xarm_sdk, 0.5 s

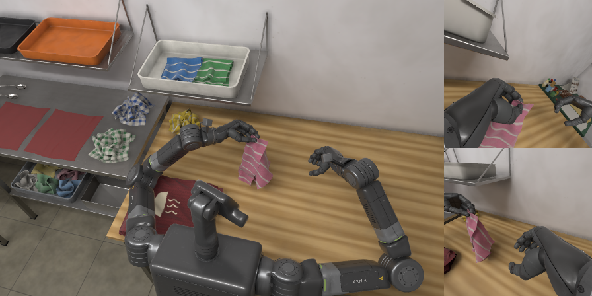R 466 -243 247, -1 58 -82, 99 10 6, 32, tips 15 23 124, 21 70 125, 4 70 125, -13 70 122, -28 73 109. L 516 -33 279, -11 -90 -41, -99 13 -3, 0, tips 16 -47 121, 21 -60 125, 4 -57 124, -13 -54 122, -28 -56 110. Base. Camera -298 -257 1293, 58 25 -78, 27 -96 -10
right.set_servo_cartesian([465.9, -242.5, 247.4, 175.5, -35.1, 98.4])
right.set_gripper_position(279)
right.move_thumb(15.1, 23.4, 124.4)
right.move_index(20.7, 69.9, 125.3)
right.move_middle(3.6, 70.0, 125.3)
right.move_ring(-12.5, 70.4, 121.7)
right.move_little(-27.9, 73.2, 109.1)
left.set_servo_cartesian([515.9, -33.4, 279.0, -175.6, -65.6, -101.5])
left.set_gripper_position(0)
left.move_thumb(15.9, -46.9, 121.0)
left.move_index(21.1, -60.2, 125.4)
left.move_middle(3.8, -57.1, 124.1)
left.move_ring(-12.8, -53.9, 121.8)
left.move_little(-27.8, -56.3, 109.5)
base.move(0.0, 0.0, 0.0)

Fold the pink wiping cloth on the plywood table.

right.set_servo_cartesian([466.0, -242.5, 247.4, 175.5, -35.1, 98.4])
right.set_gripper_position(277)
right.move_thumb(15.0, 23.6, 124.4)
right.move_middle(3.6, 69.9, 125.3)
right.move_ring(-12.6, 70.3, 121.7)
right.move_little(-27.8, 73.0, 109.0)
left.set_servo_cartesian([515.1, -34.2, 286.2, -175.4, -67.4, -101.6])
left.move_thumb(17.3, -56.9, 116.9)
left.move_index(20.3, -48.6, 121.2)
left.move_middle(4.1, -53.5, 122.4)
left.move_ring(-12.8, -54.4, 121.8)
left.move_little(-27.8, -56.7, 109.5)
